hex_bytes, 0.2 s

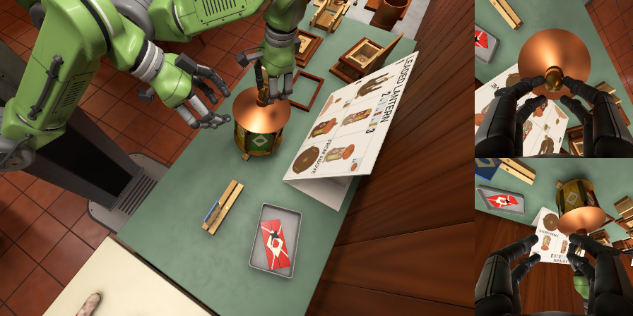R -43 390 300, 64 77 2, -3 0 100, 47, tips 18 -32 147, 18 32 146, -18 31 147, -18 -31 147. L 81 453 402, 0 100 0, -33 0 94, 27, tips 18 21 146, 18 -22 146, -18 -20 147, -18 19 147. Base. Camera 703, -1 91 42, 100 1 0

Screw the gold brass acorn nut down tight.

800800800800800800A0980080080080080080080080080080080080081A8608027FD802256D818067F780180082A8008008298008007CE800800800800
